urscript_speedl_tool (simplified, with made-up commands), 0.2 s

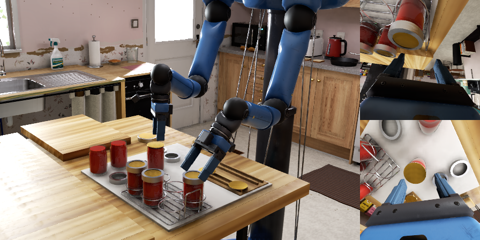R -72 525 1485, -4 100 -8, -22 7 97, 73. L 49 519 1149, -56 73 -39, 57 0 -82, 77. Base. Camera 669, 0 30 95, 100 -1 0

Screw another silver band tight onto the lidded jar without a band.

right: speedl(in_tool([-0.126, 0.143, -0.019, 0.21, 0.13, 0.55]), a=5)
right: rq_move(37)
left: speedl(in_tool([0.000, 0.000, 0.000, 0.00, 0.00, 0.00]), a=5)
left: rq_move(46)
set_base([0.000, 0.000, 0.00])
